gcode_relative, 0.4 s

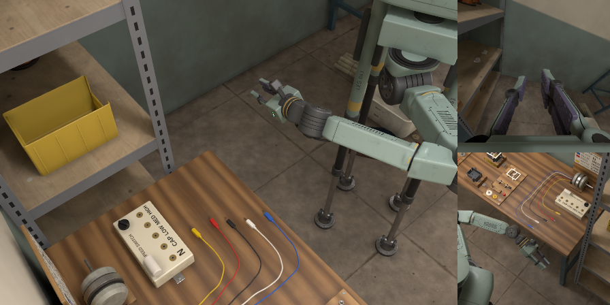R 405 -355 168, -47 -83 -32, -88 38 30, 27. Camera 1270 64 1042, -54 -34 -77, -49 87 -4

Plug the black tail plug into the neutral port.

G91 G1 X14.5 Y-38.8 Z-25.9 A3.3 B11.7 C11.4 S27.5
